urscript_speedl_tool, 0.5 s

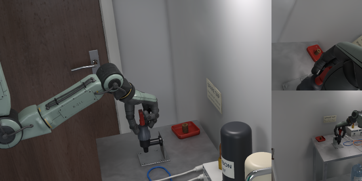R -63 688 1315, 1 100 0, 69 0 72, 39, tips 19 27 148, 30 85 150, 8 86 150, -13 48 79. Camera 821, -5 39 92, 99 12 0

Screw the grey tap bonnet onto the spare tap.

speedl(in_tool([-0.002, 0.001, 0.001, 0.01, 0.00, -1.44]), a=5)
rq_move(170)
set_thumb([0.000, 0.000, 0.000])
set_index([0.000, -0.003, -0.001])
set_middle([0.000, 0.000, 0.000])
set_ring([0.000, 0.000, 0.000])
